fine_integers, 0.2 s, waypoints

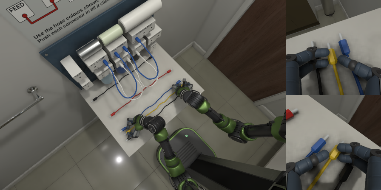R 511 -209 8, 34 -63 -70, -73 -65 22, 15, tips 0 -17 129, 12 16 130, -12 16 130. L 508 272 8, 9 71 -69, 92 -33 -22, 16, tips 0 17 129, 12 -16 131, -12 -16 130. Base. Camera 417 254 991, 20 -20 -96, -65 -76 2
51098,-20902,766,23325,-9238,8160,1542,0,-1677,12947,1151,1551,13050,-1152,1600,13013,50772,27185,797,-20594,-13129,-6624,1552,0,1690,12942,1151,-1572,13088,-1152,-1573,13022,0,0,0

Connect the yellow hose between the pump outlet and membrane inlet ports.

51011,-20917,503,23277,-9306,8138,983,0,-1708,12947,1151,1051,13050,-1152,1406,13010,50813,27200,500,-20594,-13109,-6592,503,0,1190,12942,1152,-1072,13088,-1151,-1073,13022,79,3,2
